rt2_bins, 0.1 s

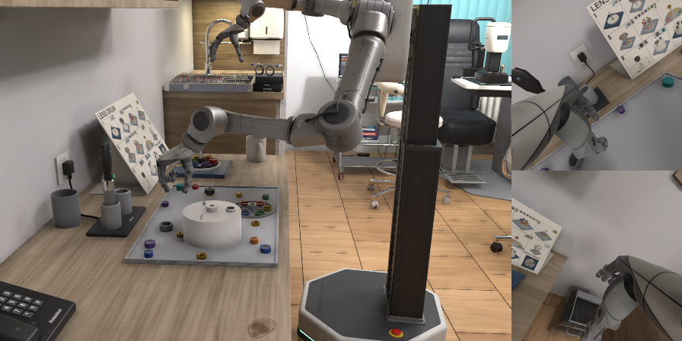R 633 -295 380, 0 0 -100, 100 -8 0, 104, tips 9 -10 133, 25 112 135, 7 113 135, -11 113 131. L 594 480 90, 0 -9 -100, -100 -6 1, 21, tips 14 -24 134, 17 -76 135, 7 -47 80, -11 -44 71. Base. Camera 118 1794 574, 18 -94 -30, -98 -19 1

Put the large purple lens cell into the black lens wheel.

0 128 128 128 128 128 128 0 128 128 128 128 128 128 128 128 128 128 128 128 128 147 127 126 126 146 204 128 128 128 128 128 128 128 128 128 128 128 128 128 128 128
